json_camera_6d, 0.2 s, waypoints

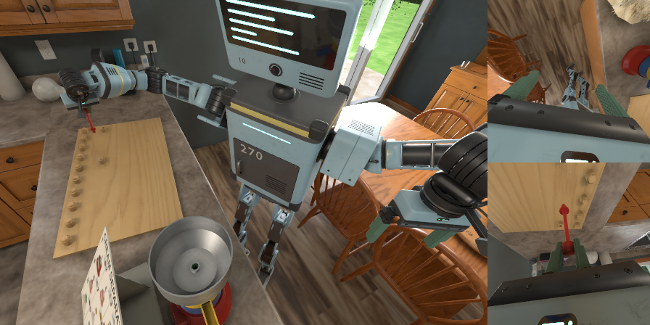R -669 -218 962, -41 28 87, -78 38 -49, 20. L 319 154 461, -6 72 69, -100 -9 1, 110. Base. Camera 797, 6 -72 -69
{"right": {"position": [-0.669, -0.218, 0.962], "rotation": [0.467, 0.882, -0.060, -0.783, 0.381, -0.493], "gripper": 0.020}, "left": {"position": [0.319, 0.154, 0.461], "rotation": [-0.066, 0.683, -0.727, -0.996, -0.088, 0.008], "gripper": 0.110}, "base": [0.000, 0.000, 0.000]}

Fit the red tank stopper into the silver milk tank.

{"right": {"position": [-0.638, -0.190, 0.910], "rotation": [0.552, 0.833, -0.011, -0.696, 0.454, -0.557], "gripper": 0.012}, "left": {"position": [0.320, 0.154, 0.461], "rotation": [-0.066, 0.684, -0.727, -0.996, -0.088, 0.007], "gripper": 0.110}, "base": [0.000, 0.000, 0.000]}
